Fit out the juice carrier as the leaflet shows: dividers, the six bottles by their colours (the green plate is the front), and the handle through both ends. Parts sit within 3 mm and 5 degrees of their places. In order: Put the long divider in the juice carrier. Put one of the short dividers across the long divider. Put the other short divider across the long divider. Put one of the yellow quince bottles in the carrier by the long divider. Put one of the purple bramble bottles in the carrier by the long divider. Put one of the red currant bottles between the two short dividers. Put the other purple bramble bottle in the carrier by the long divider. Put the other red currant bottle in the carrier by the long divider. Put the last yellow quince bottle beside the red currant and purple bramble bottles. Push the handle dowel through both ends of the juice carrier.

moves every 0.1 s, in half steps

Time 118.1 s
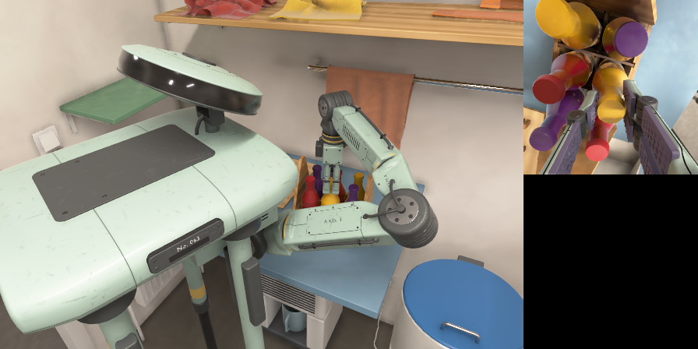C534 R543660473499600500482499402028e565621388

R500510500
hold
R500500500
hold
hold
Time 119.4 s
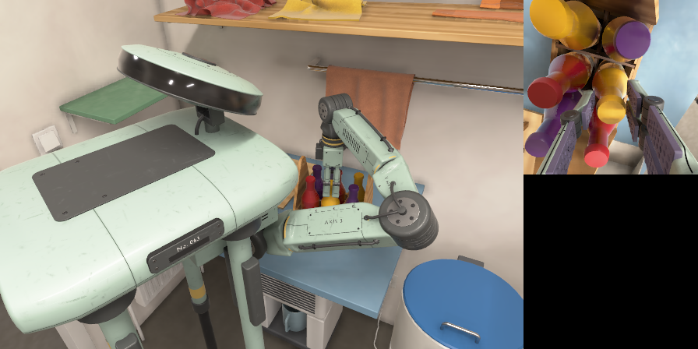C534 R543661473499600500482499402037e565622388

hold
R500490500
R500478500
R500464500
R500454500
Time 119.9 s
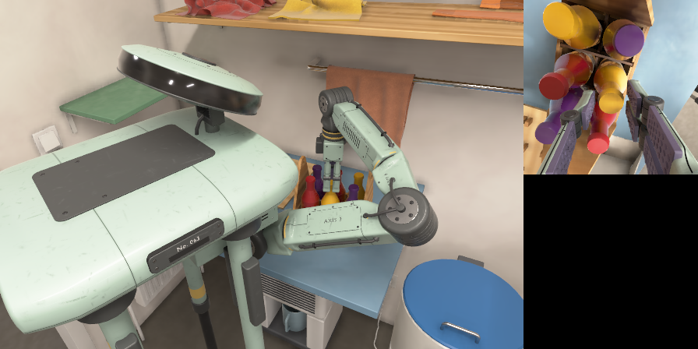C534 R543655473499600500482500402037e565621389

R491448508e492468514
R480448520500500500495e490458527
R462446539501506506500e491452543
R447446555502512511500
R437452565504516515500e509476576
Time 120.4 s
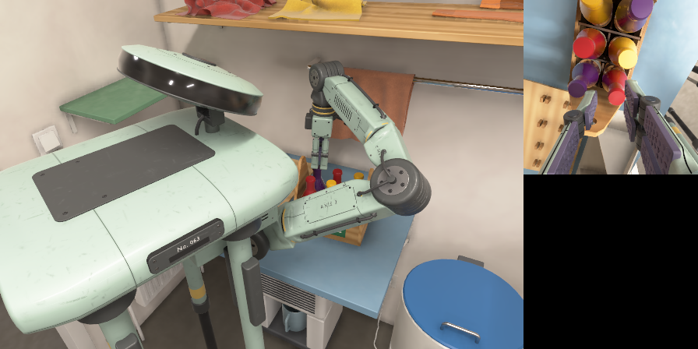C534 R533641483494600501477499403032e563610398

R430460572506520519500e527510592
R427480573509522522500e530526591
R426496574509524522500e526530583
R426518570509524522500e520532571
R426538570510522520500e520544567
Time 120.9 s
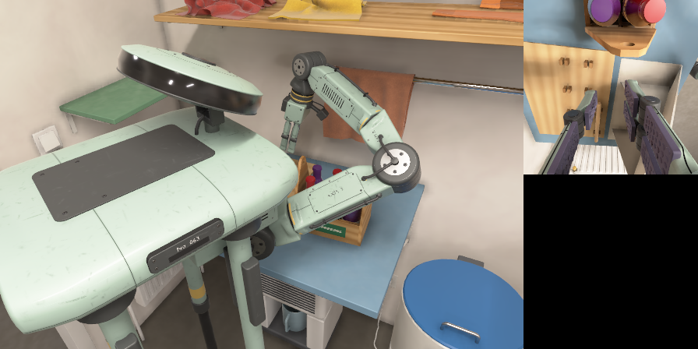C534 R513639502477597511457500410032e569614422

R427554566510518517500
R432560559508514513500e514546562
R431562554507508508500e508542570
R427566553505504504500e497524572
R426564550e485502568
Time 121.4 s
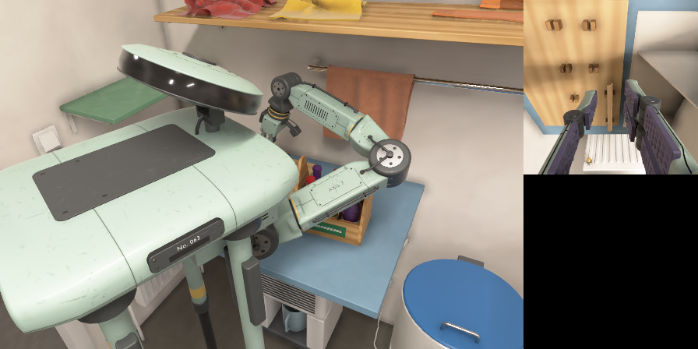C534 R494655518471594517449500414032e570623441

R423562548e478496571
R427556546e476498569
R432552542e473498567
R444544533e475498554
R458534524e480502540
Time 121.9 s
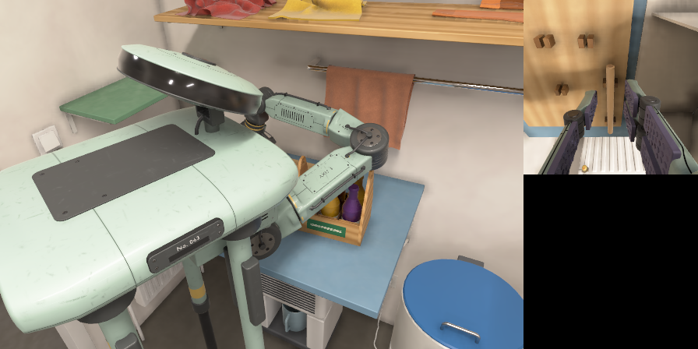C534 R477668528471594517449500414032e563622459

R474526515e489504525
R488522509e496506512
R495516504e499504504
R500508500
hold
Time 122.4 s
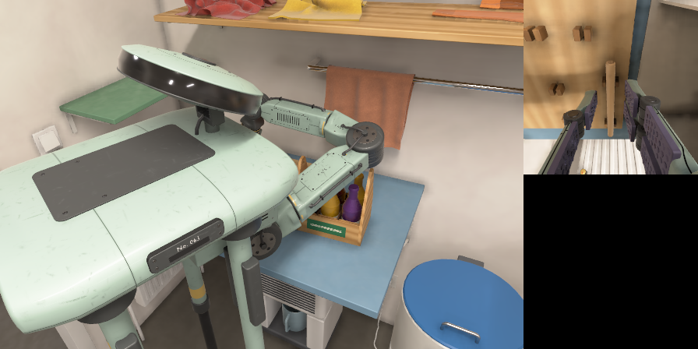C534 R473673530471594518449500414032e562623463

hold
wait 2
Re496480492
Re493470490
R500500500
hold
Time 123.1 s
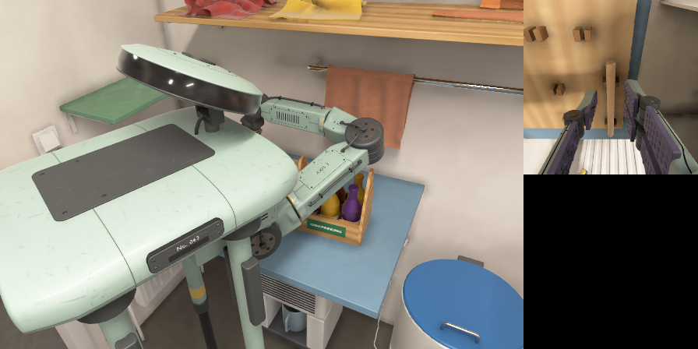C534 R473673530471594518449501414032e561619462

hold
R500512500
R500526500e506528509
R500542500e511548515
R500554500e511544513
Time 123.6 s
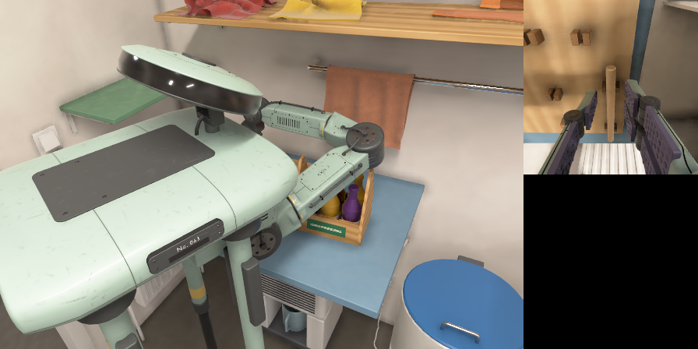C534 R473677530471594518449500414032e562625463

R500560500e507530508
R500558500e502522507
R500552500e504520505
R500542500e501516506
R500524500e500510503
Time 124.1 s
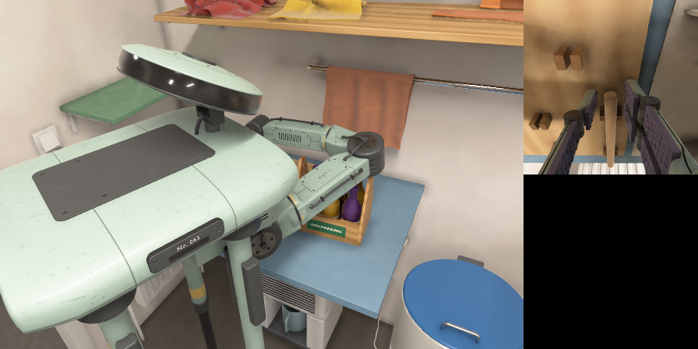C534 R473692530471594518449500414032e563631465

R500512500e502506501
Re499500502
hold
R500500500
R500500500500500500468
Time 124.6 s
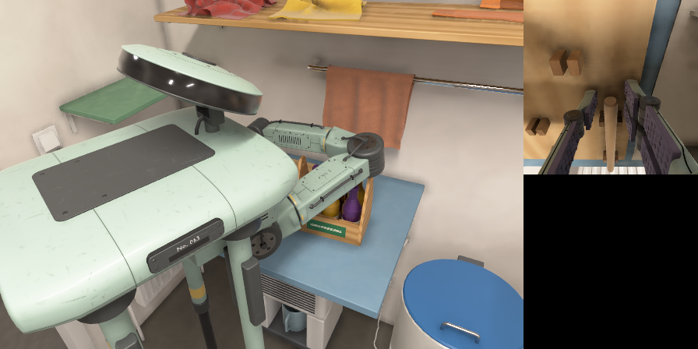C534 R473694530471594518449500414032e563632465

hold
hold
hold
hold
hold
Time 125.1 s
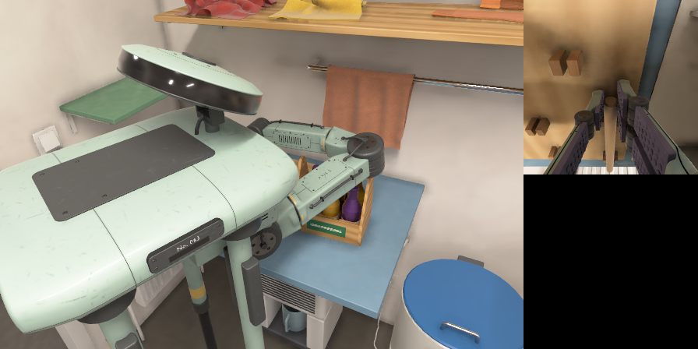C534 R473694530471594518449500414015e563632465

hold
hold
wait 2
R500486500
R500470500
R501442498
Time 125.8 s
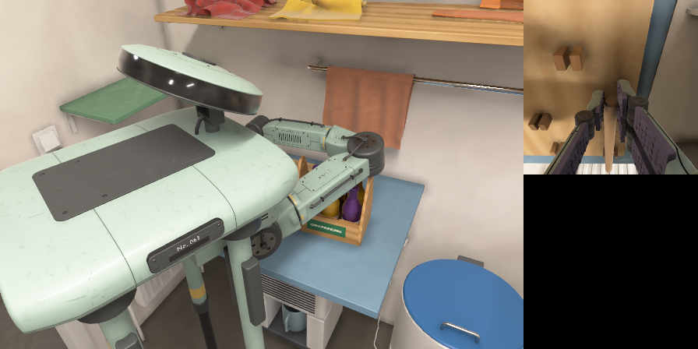C534 R473692530471594518449500414014e563631465

R500422500e494468491
R500412500e492462491
R503418500e494470491
R513440499e499482487
R528460496e508492479
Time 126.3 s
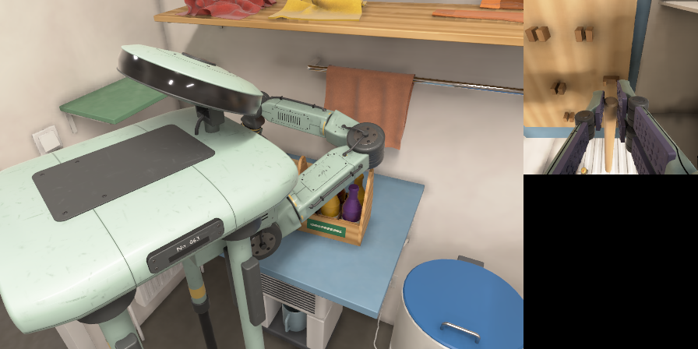C534 R474672530471594518449501414014e562623462

R555470493e521504461
R581472488e531512444
R597476482e535520432
R605478478e533522428
R607482476e529526430
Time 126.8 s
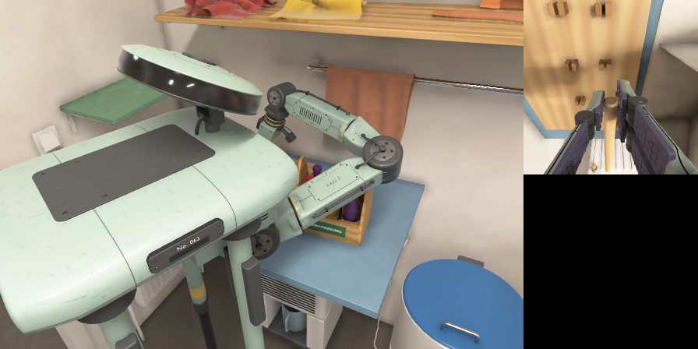C534 R496663526470594518449501414014e570626447

R606486474e524522431
R606488471e519520430
R608490468501498498500e516522430
R602492466502498497500e513524435
R606492464502498497500e510524435
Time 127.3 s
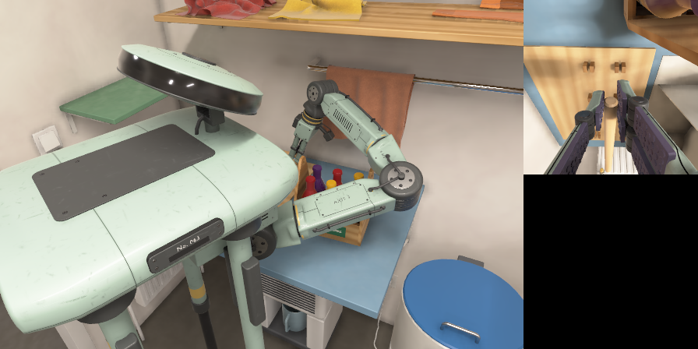C534 R524660518471594519450502414014e575633428

R606492461502498497500e506522438
R601492460504498498500e503520442
R601494460505498496500e500518446
R601494460504498495500e500520453
R600492459504498495500e498516459
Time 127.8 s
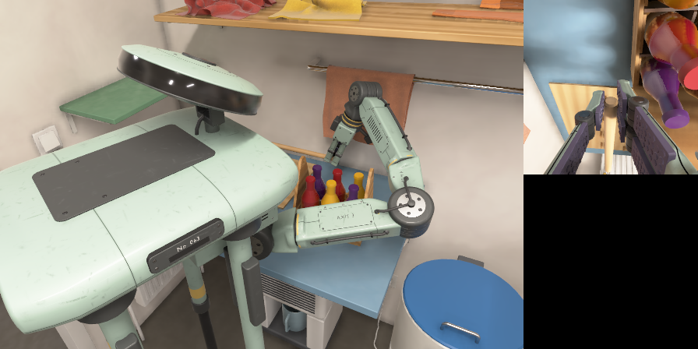C534 R552658507473594522452506413014e576639412

R601494457505498496500e495508456
R601494457505498496500e489488450
R599494456504498498500e489484457
R598492455505496496500e487478461
R599494453505496496500e486476465
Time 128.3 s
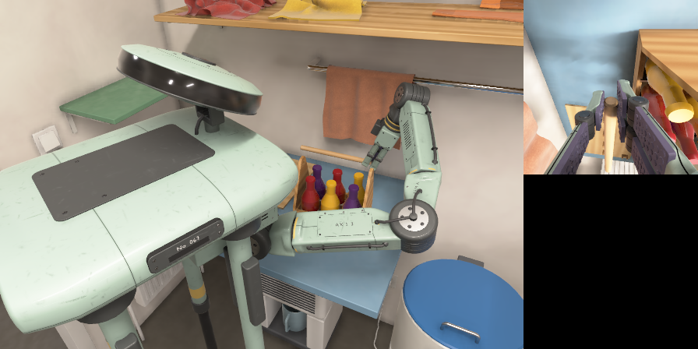C534 R580656495474593526455512412014e574638400

R597492452505498496500e493488480
R595494451504500495500e493486485
R597494449504498495500e491474488
R597492445505498496500e493478492
R594492443505498496500e499492502
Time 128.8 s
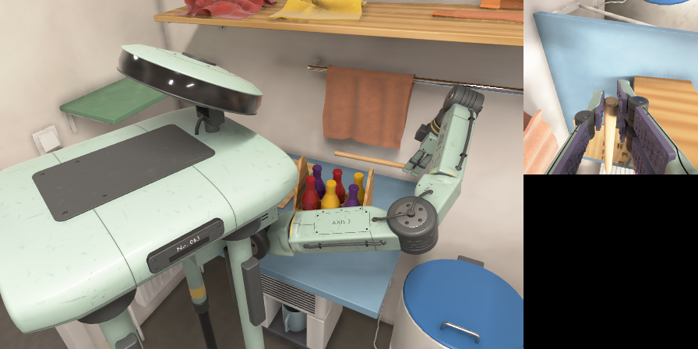C534 R606654481475592529457517411014e572633396

R589494439e498492506
R586494434502498497500e494478505
R578492428e492476504
R563492417502500497500e495486496
R549492409e494492488
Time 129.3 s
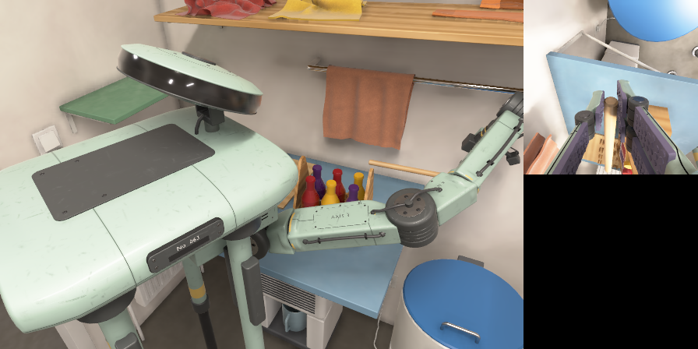C534 R626652464476592532459520411014e571629397

R525494409e490496473
R503494418e485498459
R488496435e483502453
R482496457e481494459
R480498483e482490470
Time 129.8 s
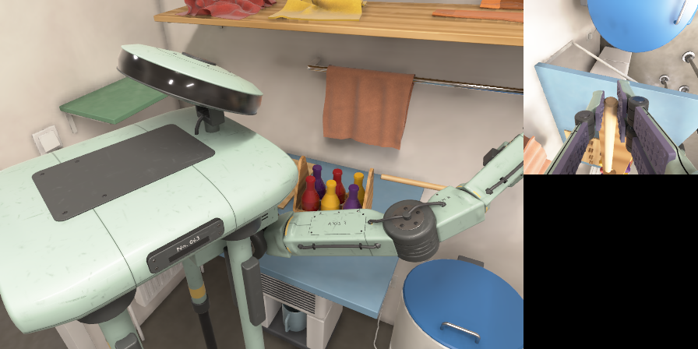C534 R629650442478592532459521411014e567628387

R480500500e487488481
R485500507e493492490
R492500504e496498495
hold
hold
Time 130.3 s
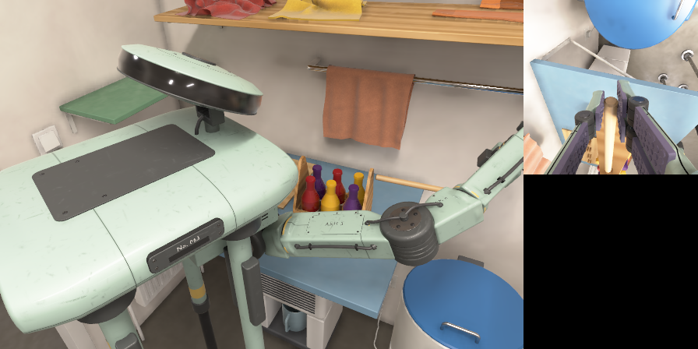C534 R626650442477592532459521411014e565626384

hold
R496500502502498501500
R492500504
R489500505500498500500
R489498505
R488498506
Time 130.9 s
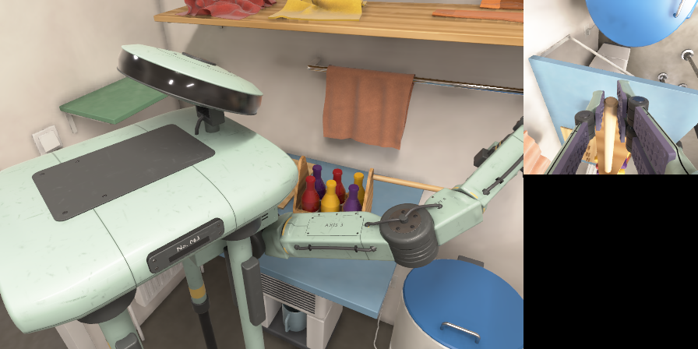C534 R624650443477592532460521411014e564627383

R488500506
R489500505
R493500502
hold
hold
hold
